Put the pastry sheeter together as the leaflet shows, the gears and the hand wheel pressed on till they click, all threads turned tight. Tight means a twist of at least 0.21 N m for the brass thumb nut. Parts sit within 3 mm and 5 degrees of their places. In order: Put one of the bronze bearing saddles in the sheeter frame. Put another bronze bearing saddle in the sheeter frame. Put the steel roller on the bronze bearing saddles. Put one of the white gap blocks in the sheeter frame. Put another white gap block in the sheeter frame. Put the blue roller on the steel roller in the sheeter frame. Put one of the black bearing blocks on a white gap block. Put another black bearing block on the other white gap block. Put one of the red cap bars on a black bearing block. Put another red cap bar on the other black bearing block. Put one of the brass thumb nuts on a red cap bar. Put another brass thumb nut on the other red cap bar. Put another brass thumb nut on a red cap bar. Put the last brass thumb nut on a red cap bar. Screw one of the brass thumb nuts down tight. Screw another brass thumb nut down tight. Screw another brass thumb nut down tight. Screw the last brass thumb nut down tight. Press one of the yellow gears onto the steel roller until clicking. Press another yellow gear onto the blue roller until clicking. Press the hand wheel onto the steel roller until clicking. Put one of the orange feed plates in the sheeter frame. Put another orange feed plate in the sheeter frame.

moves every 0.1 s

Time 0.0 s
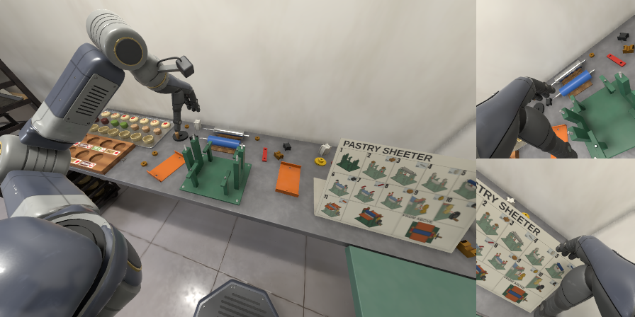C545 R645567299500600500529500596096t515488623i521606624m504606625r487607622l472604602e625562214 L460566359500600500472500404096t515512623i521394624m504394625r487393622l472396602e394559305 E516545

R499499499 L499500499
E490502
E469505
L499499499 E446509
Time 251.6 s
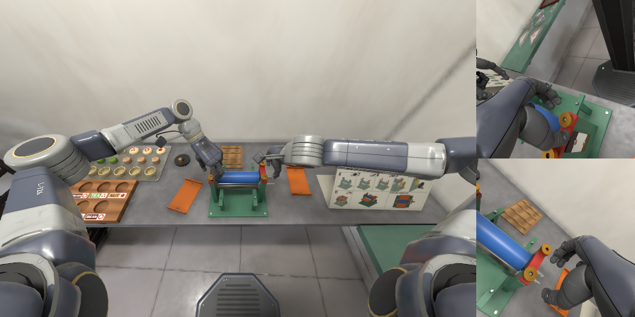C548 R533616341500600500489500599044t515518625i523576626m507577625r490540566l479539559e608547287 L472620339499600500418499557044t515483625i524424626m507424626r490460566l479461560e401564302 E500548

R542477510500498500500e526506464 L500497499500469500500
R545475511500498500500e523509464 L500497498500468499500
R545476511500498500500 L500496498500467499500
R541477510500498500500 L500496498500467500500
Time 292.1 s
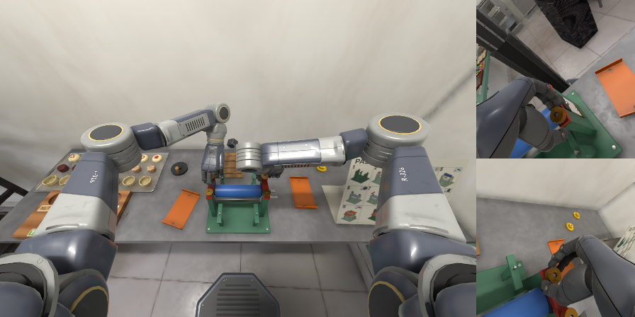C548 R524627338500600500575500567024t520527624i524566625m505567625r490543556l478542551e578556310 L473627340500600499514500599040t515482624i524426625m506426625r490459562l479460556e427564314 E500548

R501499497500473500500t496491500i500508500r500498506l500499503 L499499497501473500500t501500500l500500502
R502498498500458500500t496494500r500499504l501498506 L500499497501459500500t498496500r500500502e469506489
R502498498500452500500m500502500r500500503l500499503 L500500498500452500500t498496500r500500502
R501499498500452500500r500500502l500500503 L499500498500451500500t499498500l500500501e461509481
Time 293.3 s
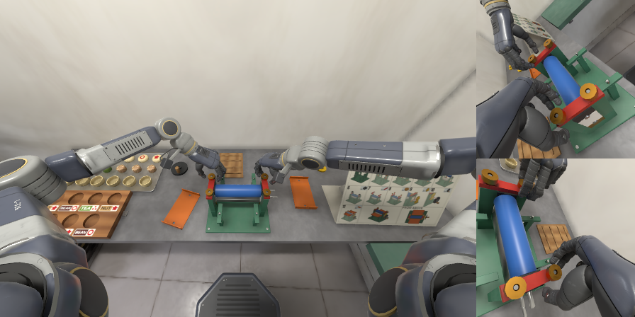C548 R525627338501600500428501569040t514519624i524574625m506574625r490540566l478539559e608545287 L472627339500600500400500506040t515481624i524426625m506426625r490459566l479461560e390569292 E500548

R500499500500473500500t501500500e506522499 L500499498500473500500
R500500499500470500500 L500500498500471500500
R500499499500467501500 L500499498501468500500
R500500499500466501500e495534508 L500499498501467500500e498467496
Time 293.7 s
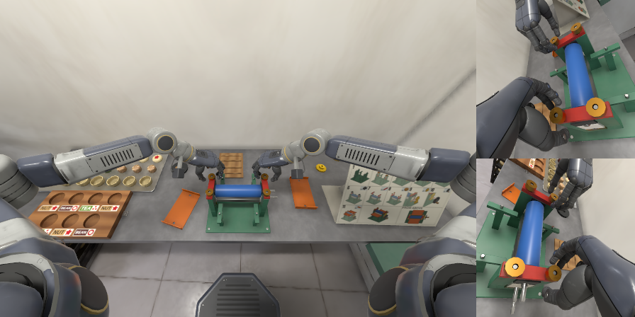C548 R525627339500600500405500532040t515519624i524574625m506574625r490540566l479539560e610558286 L472627339499600500407499462040t515481624i524426625m506426625r490459566l479461560e385560288 E500548

R500500499500468500500 L500499498500469499500
R500499499500470499500 L501500498499471499500e505481504
R499499499500471500500 L501500498500471500500
R499500500501469500500 L501500499500469500500
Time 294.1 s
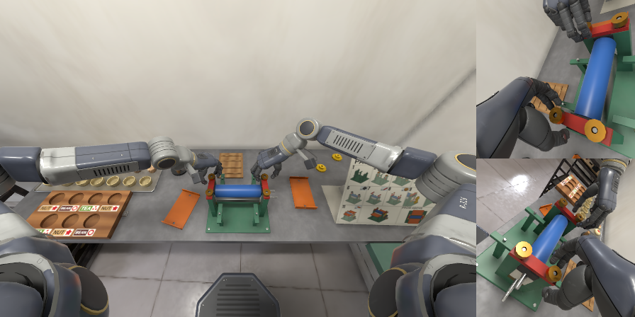C548 R525627339500600500401500486040t515519624i524574625m506574625r490540566l479539560e605566292 L472627338499600500433499426040t515481624i524426625m506426625r490459566l479461560e387551289 E500548

R500500500501466499500e476504522 L500499499500466500500
R500500499500464499500 L501499500501462500500
R500500500500459500500e464497528 L501499500501457500500
R500500499500454500500 L502499499501453499500t502499500
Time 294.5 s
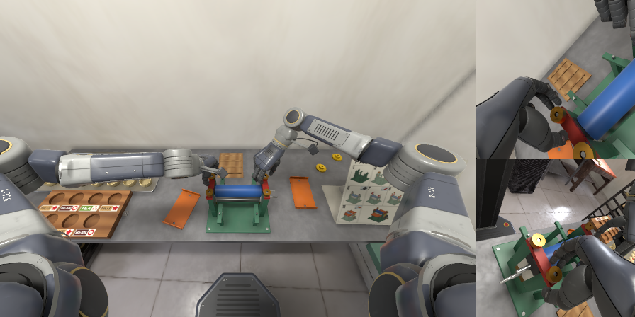C548 R525627339500600500418500443040t515519624i524574625m506574625r490540566l479539560e593567303 L472627339499600500474500403041t511482624i524426625m506426625r490459566l479461560e392558296 E500548

R501499499500452499500 L504499499500451499500t506499500e541514535
R503499499500456499500 L506498498500456500500t511499500
R506499498500473499500e475495511 L508498498500474500500t516499501
Ri502496500 L510498498500490500500t520501502
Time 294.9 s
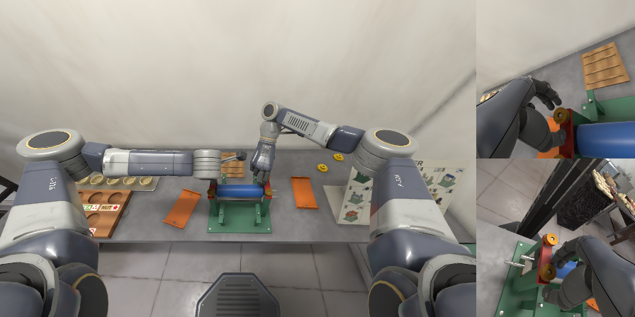C548 R524627339499600500471500404042t515519624i520578625m506574625r490540566l479539560e580566310 L474627338501600500539500408039t514480624i524426625m506426625r490459566l479461560e408562306 E500548

R511500497500498498500i503495500 Lt503500500
Ri501499500 Lt497500500
hold
hold
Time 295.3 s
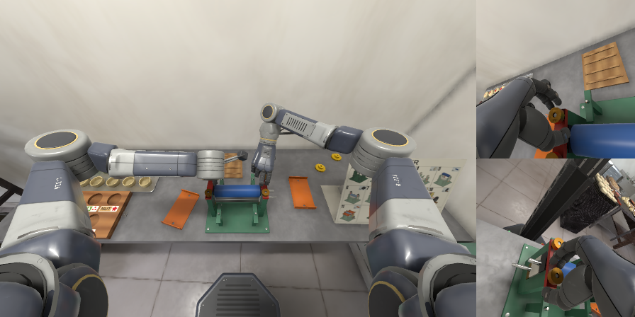C548 R524627339500600500473500404039t515519624i524573625m506574625r490540566l479539560e577566311 L473627339499600500542500409039t516480624i524426625m506426625r490459566l479461560e407563307 E500548

R497500500 L497500500
R498500500i500501500 L498500500
R498500500 L498500499
L498500499t499501500
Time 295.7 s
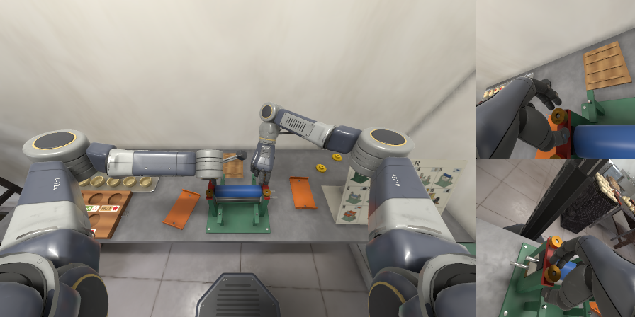C548 R524627339501600500473500404040t515519624i524574625m506574625r490540566l479539560e577566311 L472627339500600500542500409039t516480624i524426625m506426625r490459566l479461560e407563307 E500548

hold
hold
Rt500501500i500499500m500499500 L500500499500501500500t499499500i500501500m500501500
R500500499500501500500t500509500i500491500m500491500 Lt499491500i500510500m500509500
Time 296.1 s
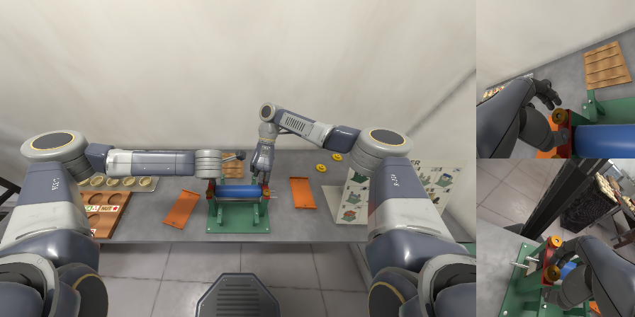C548 R524627339501600500473500404039t515520624i524574625m506574625r490540566l479539560e577566311 L472627339500600500541500409039t516481624i524426625m506426625r490459566l479461560e406563306 E500548

R500500499500502500500t500511500i500489500m500489500 L500500499500502500500t499489500i500511500m500511500
R500501499501504500500t500511500i500488500m500489500 L500500499501504500500t500489500i500512500m500511500
R500501499501510500500t500510500m500495500 L500500499501510500500t500489500i499505500m500505500
R501501500500517500500t500504499i499497499m500498499 L499501499500517500500t500502500i499499500m500505500
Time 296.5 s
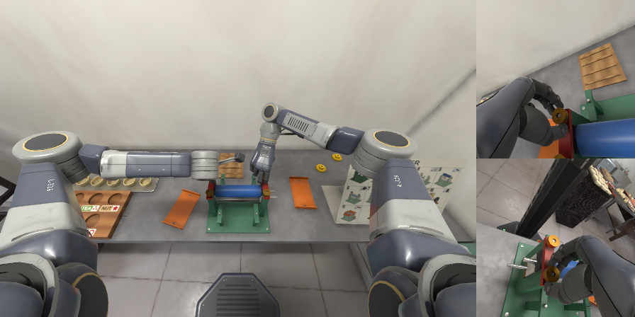C548 R524627339501600500466500406021t515528625i525566626m506564626r490540566l479539560e579566311 L472627339500600500534500406021t515472625i525435626m506437625r490459566l479461560e404563305 E500548

R501501500500527501500t502517494i498491497m500493496r500500497l500500498e522504490 L499501500500527500500t500495498i499506498m500502499
R501501499501536501500t504528487i497485494m500487493 L499501500500535500500t501482494i498513496m500508496r500500498l500500498
R500501499501540500500t505531486i497483494m499485493l500500497e535503480 L499501498500539500500t502469488i498519494m499512494r500500497e470489473
R500501499501540500500t506532486i496482494m499484493r500500497l501500497 L499501498500540500500t502465485i497520493m499513493l501500497
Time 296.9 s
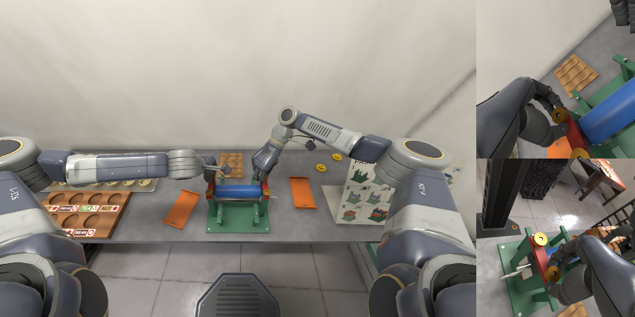C548 R524627339501600500421501439017t514531623i525564625m505562624r490540563l479539557e591567304 L472627339500600500480500402017t517470624i525435626m505440624r490459564l479461558e392558296 E500548

R500500498501539500500e531500477 L498501498500540500500t501467486m499513494r500500497e480483476
R499500498500538501500m500485494r500500497l501501498 L498501498500539500500i496521492m500513494r500500497l501499497
R499500499500534501500r500500497l500500498e523495479 L499501498500535500500t501470487i496523492e497472491
R499500498501530500500 L499500498500530500500r500500497l500500498
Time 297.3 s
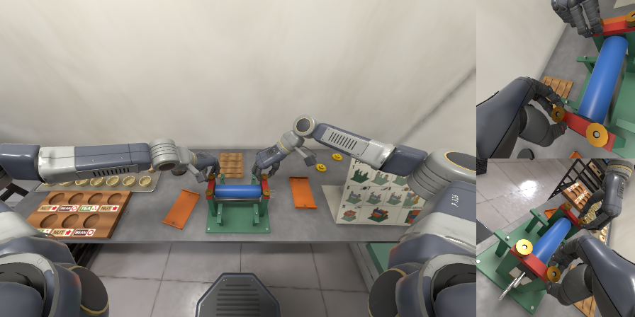C548 R524627339500600500401500488017t515530624i524564625m505561624r491540560l479540554e603566294 L471627339499600500432500426016t516468623i526434626m505440624r491459561l480460555e387549288 E500548

R499500498501528500500m501487494r500500497l500500498 L498500499500528500500l500500498
R499500498500527500500e512487487 L497500499500528500500r499500497l500500498e497516499
R499500498500528500500 L498500498500528500500
R499500497500528500500i497482494r499501499l500501499e506474492 L498500498500528500500r500499498l500499498
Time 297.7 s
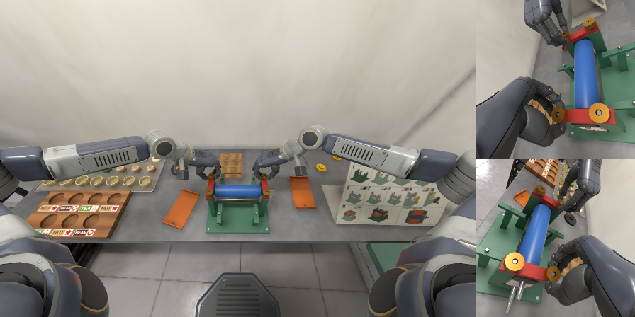C548 R524627339500600500403500524018t515530624i524564625m506561624r491540558l479540553e608560288 L471627340499600501411500455016t516468623i526435626m505440624r490460558l479460553e385553288 E500548

R498500497500527500500 L497500498499528500500
R498500497500526499500e491460503 L497500498499528500500e508524508
R498500497500526499500r500501499l500501499e491468504 L497500498500527500500i495523491r499499499l500499499
R498501497500526500500e495490503 L497500498500527500500
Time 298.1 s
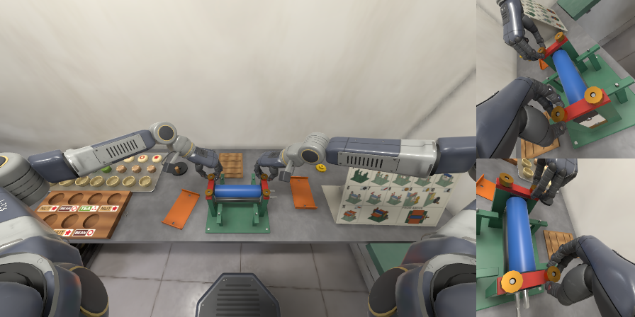C548 R524627339500600500423500564017t514530624i525564625m506562625r490541557l478541552e607545287 L471627340501600501400501499015t515468623i527435626m505439624r490458557l479459551e387564290 E500548

R497501496500525500500e502513502 L497500497500527501500
R497501497500527499500t507533486r500501499e504529504 L497500498500527501500r500498499
R497501497500532499500 L497500498499532501500
R497500498500537500500 L496500498500538501500e529504525
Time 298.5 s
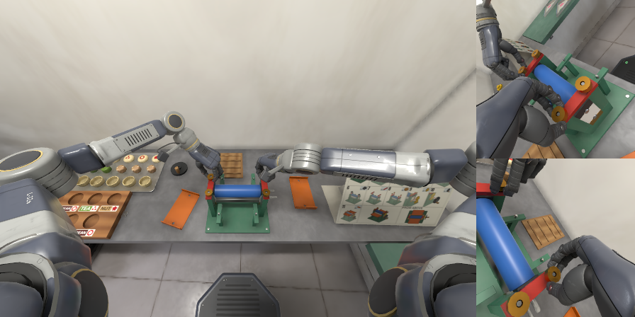C548 R524627338500600500458500591017t511531623i525564625m507563625r490542556l478542551e607553288 L472627340501600500409500542016t517469623i526433626m505441624r490457556l478459551e394568297 E500548

R497500498500540500500 L496500497500541501500e533499526
R497500498500541499500t514532486m498484493r500501500 L495500496499541501500t500471488i495526490m501510495e536495526
R498500499500541498500 L493500495499542502500i496524492m501505498
R500500499500541498500t520532485m499482492e464515528 L492500494500542503500t504472487m500505497
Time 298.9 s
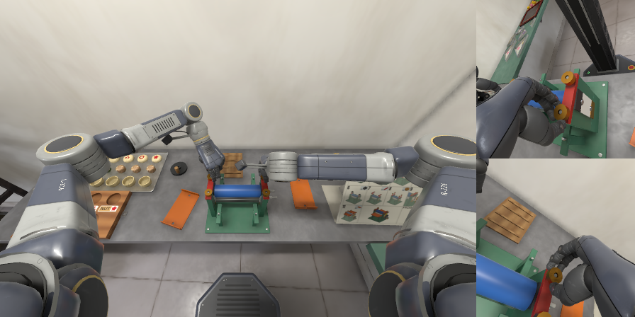C548 R522626338499600501515500599016t507531623i525560625m505564625r490543556l478542551e597560298 L473626341502600501447501585011t517466623i520430627m506448621r490457556l478459551e408566307 E500548

R500500499500542499500e463507526 L491501494500542503500
R499500499499542499500e462505523 L489501494500543503500t505474488i500527491m499505498
R496500499499541498500t519533485e460503521 L486501495500543504500
R495500499499537498500e464492517 L482500499501538504500i500524492m500506498
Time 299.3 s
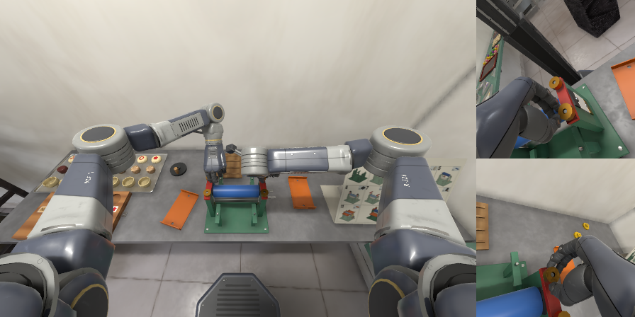C548 R522627339499600501563500578014t508532623i525562625m508560624r490543556l478542551e580563309 L474627339503600500498500600000t514455619i519437626m505449621r490457556l478459551e421565314 E500548

R494500499499523498500t520533485i495483493m498487494e479491509 L480500502500523504500i501522492m500508497
Lt503489495
R492500503499502500500t519530485i496480492m498491496 Lt503493498i500515495m500506498
Lt502499500i500511496m501502499
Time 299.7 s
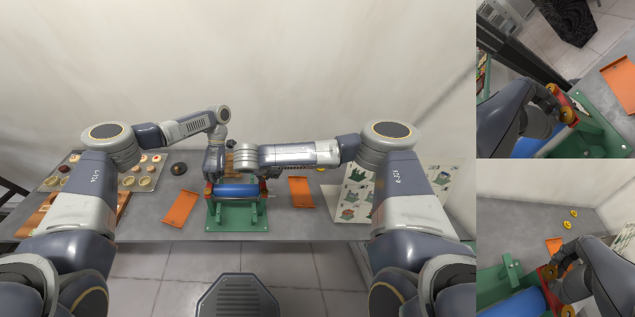C548 R522627339500600501577499564008t511535622i523565625m505552621r490543556l478542551e574561313 L473627339502600499519501598000t514448618i522442626m504449622r490457556l478459551e425564317 E500548

Rt514521491i498484495m500498499 Lt502502501i499509497m501501500
Rt504506499i499495499m501503501e499495500 L483501508502499503500t501510503i501503498m501495501r500501502l500501501
R492500505499499500500t500499500i500501500m501505502 Lt501523506i501492500m501484503r500502506l501501503
Rt500497500i500502500m501506502e499490500 L483502508501498502500t501531507i501485500m501478503r500502506l501502507
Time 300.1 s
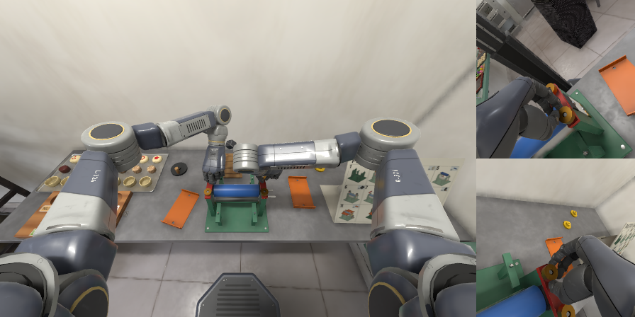C548 R522628339501600500577499564010t510534623i523567626m505553621r490543556l478542551e574560313 L473627339502600499519500598000t514449617i523440625m505446622r490458558l478459552e425564317 E500548

R493500505500498500500t501496500i500502500m501507502 L483501508501497502500t501535508i501484500
R493500505500494501500t501494500i500503500m501509502 L488502508501494501500t508539507m501489501r500500502
R494501506500488501500t503487501i499509499m501519503r500500503l500498504e509493496 L491505507500488502500t515533504i500496500r500500502l500500502
R494500507501475501500t503489501i500510499m501524504r500499504l500499503 L499502502500476500500t506510500r500500502l500500502
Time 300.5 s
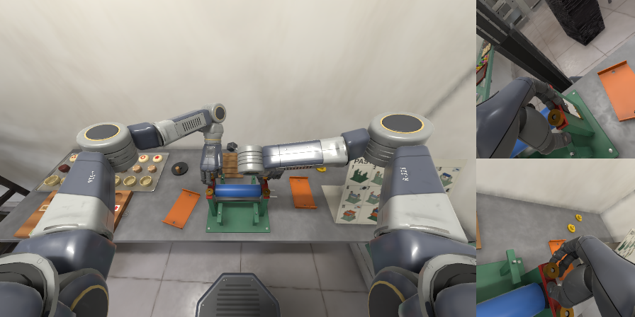C548 R524627338501600499568500573023t512527623i523574625m505557619r490543558l478540553e578556312 L471627341499600500504500600050t517490624i524424625m506426625r490459563l479461558e425564316 E500548

R495499507501463501500t504488502i500510499m502527506r500498507l501498506 L500500500501464500500t500496500i500501500r500500502e474506491
R495499508501458501500t503490502m502529507 L498501500500459500500t498490500i500501500r500500502
R498501502500457499500t502496501i500497500m502510502r499500503l501499504 L497501501500459499500t498491500e465507484
R501500498500457499500i500494501m500495500r500500502l500500502 L499500498501459499500r500501501
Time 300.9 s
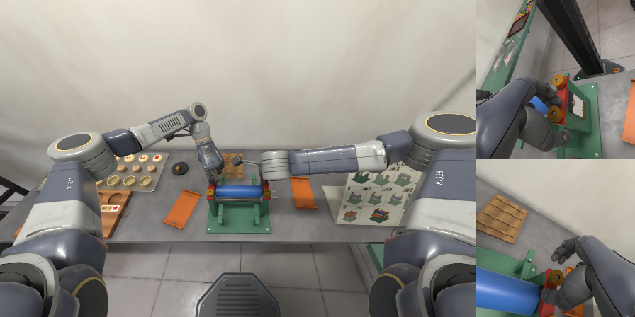C548 R523627339500600500514500599050t517517624i523579625m507584626r490541563l479539558e592551303 L471627340500600500446500584042t516482624i524425625m506425625r490459565l479461560e413567309 E500548

R503500497500457499500t499502500m500490499r500500502l500500502 L501500496501458500500r500501501e462504477
R504501498501458500500i500497500r500499502 L501500497501458500500m500501500e465502477
R504501499501459500500i500498500 L500500499501460500500
R504501500500465500500t497500500r500499501e514489482 L500500499500466499500e474499479
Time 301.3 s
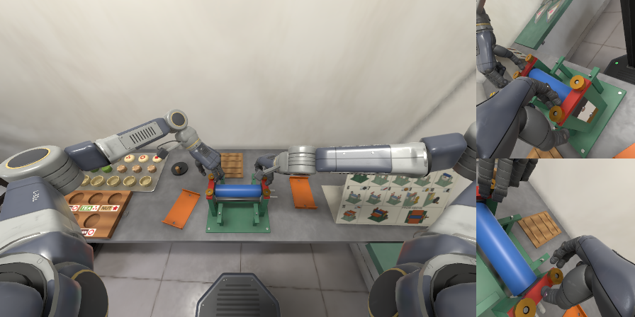C548 R523627338500600500461501592040t517520624i523575625m507575625r490541565l479539559e603545292 L471627340499600500410499544040t515481624i524426625m506425625r490460566l479461560e397568300 E500548

R503501501500471500500e509494488 L499500499500472499500
R502501501501474500500e508503492 L500500499500475500500
R502500501502483500500t497499500 L500500498500484500500
R501499500t499500500
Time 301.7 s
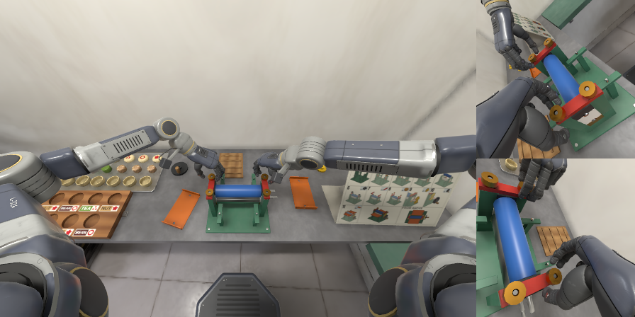C548 R524627339500600500430500572040t514519624i523574626m507575625r490540566l479539560e607544288 L471627340500600500400500509040t515481624i524426625m506425625r490460566l479461560e390566293 E500548

Rt501500500
R500500499500500500500t501500500
hold
hold
hold
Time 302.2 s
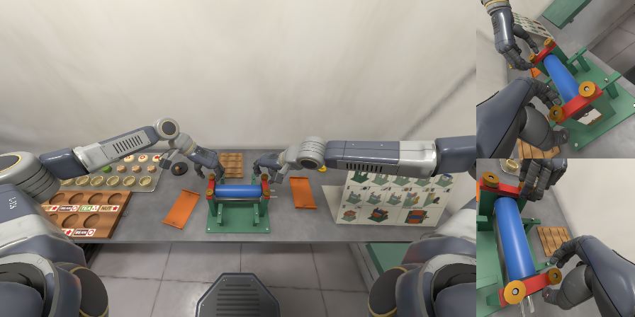C548 R524627339500600500430500571040t515519624i523574626m507575625r490540566l479539560e607544288 L471627340500600500400500510040t515481624i524426625m506425625r490460566l479461560e390566293 E500548

hold
R501499498 L501499499
R503499498 L503499499
R504499498 L504499498
R502499498 L503499498
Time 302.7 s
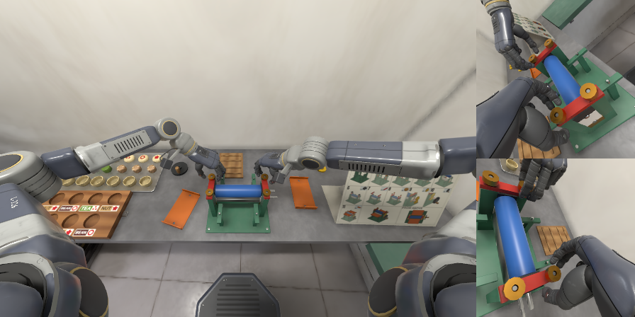C548 R525627338500600500430500572040t515519624i523574626m507575625r490540566l479539560e607544287 L472627339500600500400500510040t515481624i524426625m506425625r490460566l479461560e391566294 E500548

hold
hold
hold
R499499499t500507500i500492500m500493500 Lt500493500i500508500m500508500
R498498499500501500500t500512500i500487500m500488500 L499499498t500488500i500512500m500512500
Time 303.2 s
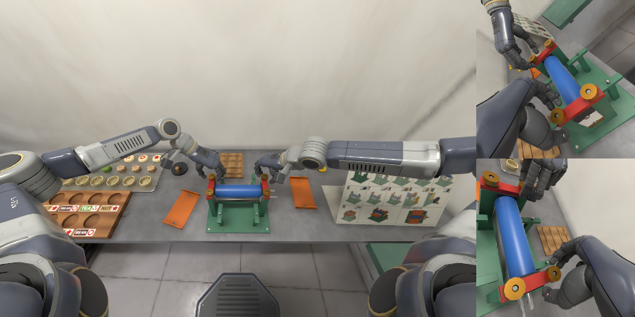C548 R525627338500600500430500572034t515522624i523570626m507572625r490540566l479539560e607544287 L472627339500600500400500510033t515478624i524429626m506429625r490460566l479461560e391566294 E500548

Rt500512500i500487500m500488500 Lt500488500i500513500m500512500
R499499499500501500500t500511500i500494500m500489500 L500499499501501499500t500489500i500506500m500505500
R500500499500503500500t501504498i499496498m499498498 L500499499501504500500t500499499i499503499m500502499
R500500498500506500500t502517494i498490496m499493496r500500497l500500498 L499499499500506500500t501486495i498508497m499507496r500500498l500500498
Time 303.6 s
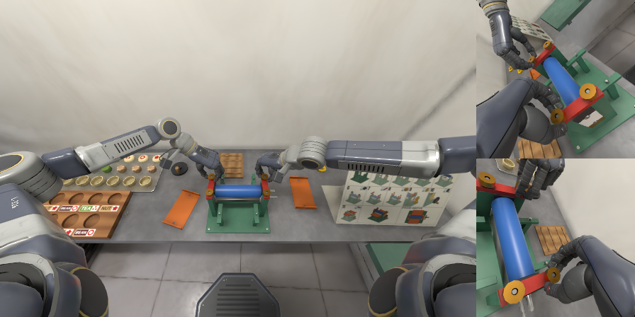C548 R524627339500600500433500574021t515528625i524565626m507565626r490540566l479539560e607544287 L472627339500600501401500514021t516471625i524434626m506434626r490460566l479461560e391566294 E500548

R500500498500510500500t504529487i498484494m499488493l501500497 L499500499500509500500t502474489i497515494m499514493r500500497
R500500498500512500500t503523491i498487495m499490495r500500497 L500499499500512500500t503469486i497518493m499516492l501500497
R499499499500513500500t504522492i498486495m499488495r500500497l501501497 L500499499500514500500t503469486i497520493m500518492r500500497
R499499499500513500500t506525491i497484495m499487495r500500497 L500498499500514500500m500517493r500500497l501499497
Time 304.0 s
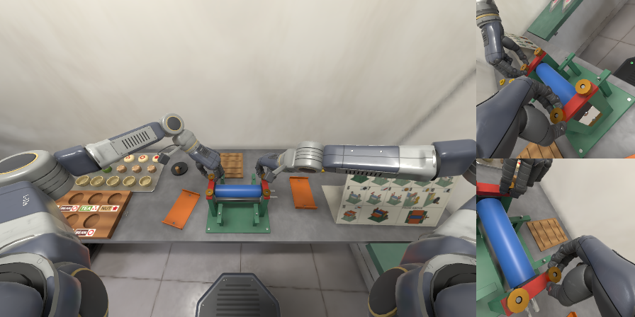C548 R524627338500600500447500585019t512530623i524563625m506564624r490540562l479540556e607547288 L472627339501600500405500531017t517468624i524435626m506436625r490460562l479461556e394568296 E500548

R500499499500514500500t507529489i497483495m500485494l500500498e495505506 L500498499500513500500t502470487e511498510
R500498499500513500500t508532486i497482494m500484493r500500497l500500498 L500499499500512500500r500500497l500500498
R500499499501508499500l500500498 L500499499500508500500t501469486l500500498
R500499499t509533486r500501497l500501498 Lr500499497l500500498
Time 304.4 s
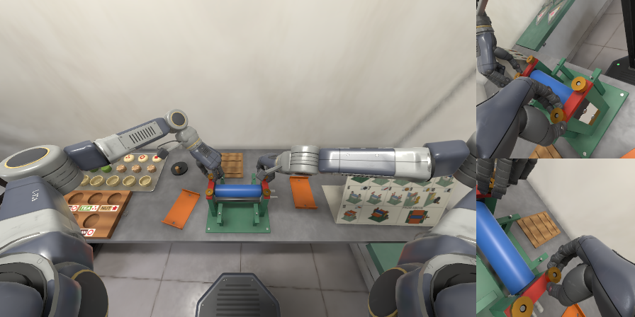C548 R524626338500600500460500592018t511530623i524562625m507564625r490540559l479540553e606548290 L472626339501600500411501545017t517469624i524436626m505437625r490460559l479460554e397568300 E500548

R500499499500501500500t510533486l500501498
R500499499 Lr500499498l500499498
R500499499500501500500r499501499 L500499499501501500500
R500499499500506500500 L500499499501506500500t500469486r499499499
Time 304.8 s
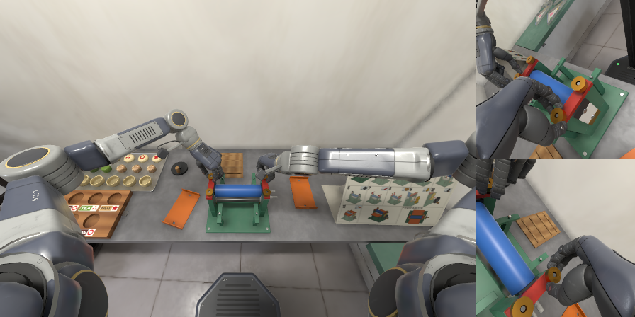C548 R524626338500600500462500592018t512530624i524562625m507564625r490541557l478541552e606549290 L472626339501600500411501546017t517469624i524436626m505436625r490459557l479459552e397568300 E500548

R500499499500512500500t510533486r500501499l500501499 L500499499500512501500
R500499499500515500500 L500499499500515501500
R501499499500516499500 L500499499500516500500r500499499l500499499e514498510
R501499498500516499500r499502499 L500499499500515500500
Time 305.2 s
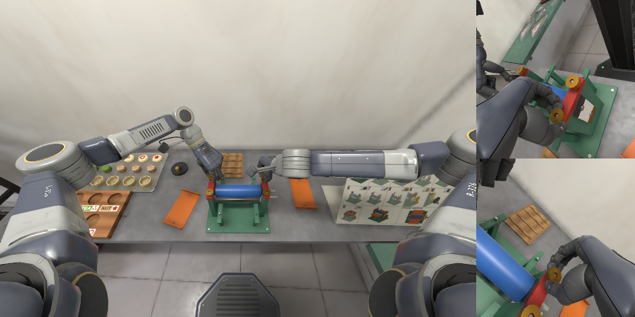C548 R524627338500600500483500598017t516531624i524561625m507565625r490542556l478542551e603552294 L472627339501600500424501565017t516469624i524436626m505436625r490458556l478459551e402568303 E500548

R501499498500515500500 L500499499501514500500
R501499498500510500500 L500499499501509501500
Rt507531486m498482492
hold
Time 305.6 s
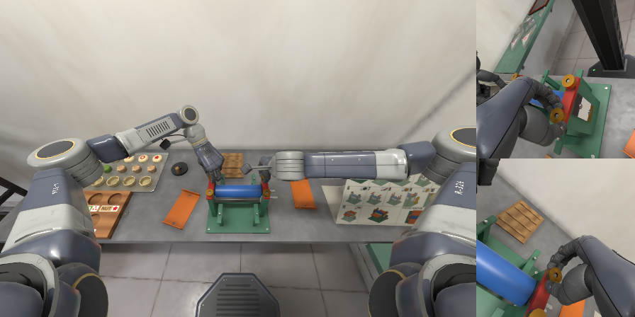C548 R524627338500600500494500600017t515531624i524561625m507566625r489543556l478542551e600554296 L472627339500600500431500572017t516469624i524436626m505436625r490458556l478458551e406568305 E500548

L500499499500500500500
hold
R502499499500501500500 L500499499500501500500
R502499499500507500500e493498505 L500499499501506500500t500470487r500499500
